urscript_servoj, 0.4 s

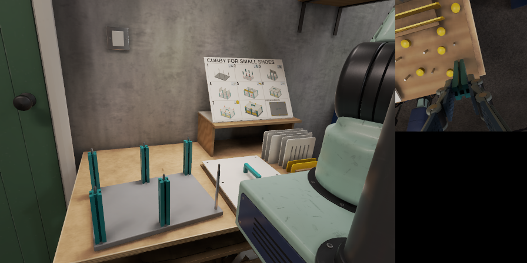R joints 67 49 24 88 -29 55 -30, 353 -431 147, -12 0 -99, -1 -100 0, 23. Torso joints 404. Base. Camera -166 328 453, 89 -32 -33, -32 -95 4
servoj([1.1654, 0.8506, 0.4256, 1.5312, -0.5056, 0.9561, -0.5219])
rq_move(213)
set_torso([0.404])
set_base([0.000, 0.000, 0.0000])

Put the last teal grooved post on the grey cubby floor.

servoj([1.1720, 0.6703, 0.4977, 1.6928, -0.4655, 0.9869, -0.4660])
rq_move(255)
set_torso([0.403])
set_base([0.000, 0.000, 0.0002])
